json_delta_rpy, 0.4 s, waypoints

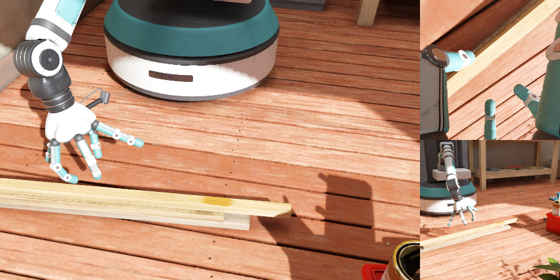R 753 -59 139, 6 29 -95, 99 9 9, 76, tips 0 -46 147, 112 -36 130, 27 37 146, -27 37 146, -113 -36 129. Camera 1383 311 753, -78 -13 -62, -19 98 3

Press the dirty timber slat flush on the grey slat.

{"arm": {"position": {"x": -0.6, "y": 0.1, "z": 65.2}, "rotation": {"roll": 0.1, "pitch": 0.2, "yaw": 0.1}, "grip": 0.50, "thumb": {"thumb_x": 0.0, "thumb_y": -1.6, "thumb_z": 0.0}, "index": {"index_x": 0.6, "index_y": -0.4, "index_z": -0.1}, "middle": {"middle_x": 1.3, "middle_y": 2.3, "middle_z": -0.1}, "ring": {"ring_x": -0.9, "ring_y": 0.9, "ring_z": -0.1}, "little": {"little_x": -0.1, "little_y": 0.0, "little_z": -0.2}}}
